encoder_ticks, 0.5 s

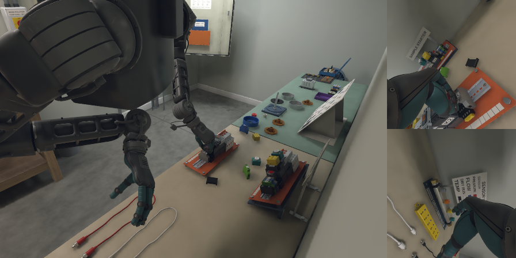R joints -60 12 -50 132 -85 -105 52, 34 -193 213, -34 -61 -72, 89 -45 -4, 96, tips 15 -12 123, 21 106 124, 4 106 125, -13 107 122. L joints -50 66 -34 125 -51 -45 75, 158 301 70, 14 27 -95, -90 43 -1, 11, tips 15 -28 124, 16 -64 126, 6 -44 63, -10 -43 55. Torso joints 598. Base. Camera 284 -536 687, -19 84 -51, 97 24 2
1370,2190,1475,3550,1077,852,2641,96,15,-12,123,21,106,124,4,106,125,-13,107,122,1477,2794,1667,3471,1464,1537,2898,11,15,-28,124,16,-64,126,6,-44,63,-10,-43,55,598,0,0,2048

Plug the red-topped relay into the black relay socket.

1369,2192,1476,3553,1078,852,2640,96,15,-12,123,21,106,124,4,106,125,-13,107,122,1492,2760,1659,3438,1456,1550,2900,0,21,-72,101,24,-22,101,6,-45,63,-10,-43,55,598,0,0,2048
